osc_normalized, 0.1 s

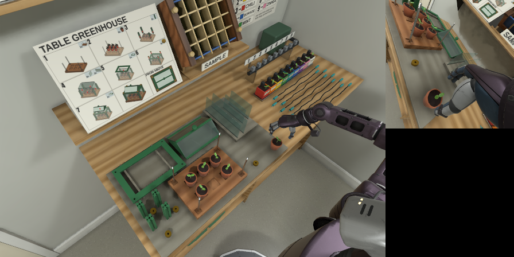R 394 -429 118, -1 0 -100, 86 51 -1, 67, tips 13 0 105, 20 79 105, 5 79 105, -8 34 55, -17 33 50. Base. Camera 202 249 926, 45 -40 -80, -65 -76 2

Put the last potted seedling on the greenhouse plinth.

[0.001, -0.003, -0.027, 0.000, 0.000, 0.000, -0.64, 0.000, 0.000, 0.000, 0.000, 0.000, 0.000, 0.000, 0.000, 0.000, 0.000, 0.000, 0.000, 0.000, 0.000, 0.000, 0.000, 0.000, 0.000]
